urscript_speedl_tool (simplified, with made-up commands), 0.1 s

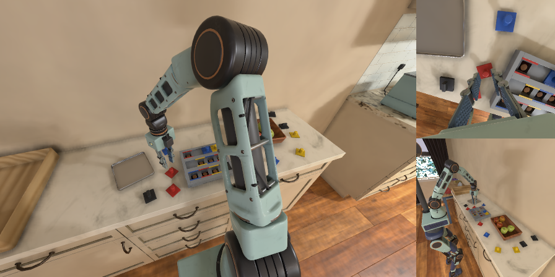R -184 557 447, 0 100 0, 58 0 82, 29. Base. Camera 637, 0 68 73, 100 0 0

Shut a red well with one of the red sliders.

speedl(in_tool([-0.028, -0.006, 0.051, 0.00, 0.00, 0.00]), a=5)
rq_move(200)
set_base([0.000, 0.000, 0.00])
